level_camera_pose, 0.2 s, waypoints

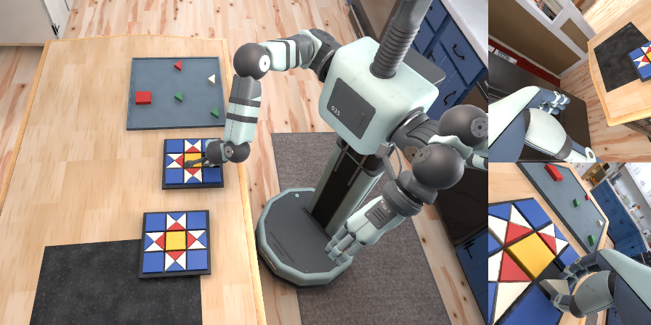R -31 970 667, 0 100 0, -12 0 99, 18, tips 13 23 104, 20 54 106, 5 54 105, -9 36 47. L 245 606 257, 0 100 -1, 82 0 57, 81, tips 13 10 103, 18 -89 104, 3 -89 105, -11 -90 102. Base. Camera 1021, 7 82 56, 100 -8 0
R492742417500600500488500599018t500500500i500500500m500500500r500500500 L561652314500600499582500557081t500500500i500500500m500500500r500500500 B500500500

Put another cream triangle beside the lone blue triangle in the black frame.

R492743417498600501490499599003t501509498i499496499m500496498 L561652314500600500582500557081
